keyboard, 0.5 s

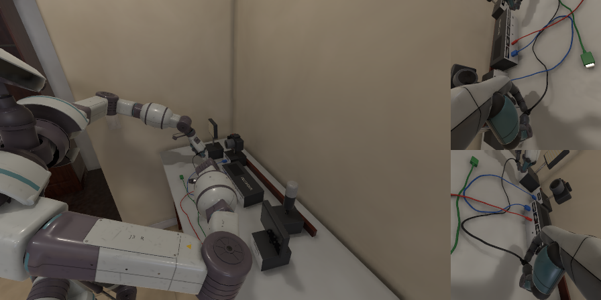R 2 737 760, 32 93 -20, 24 12 96, 0, tips 24 43 133, 28 70 135, 9 56 78. L -190 736 1184, -8 88 47, -82 -33 47, 0, tips 24 -43 133, 28 -70 135, 9 -56 78. Base. Camera 805, 0 51 86, 100 1 0

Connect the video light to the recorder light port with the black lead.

R> a27 r10 w95 i12 q23 l1 L> d2 r9 w6 k5 e25 l6
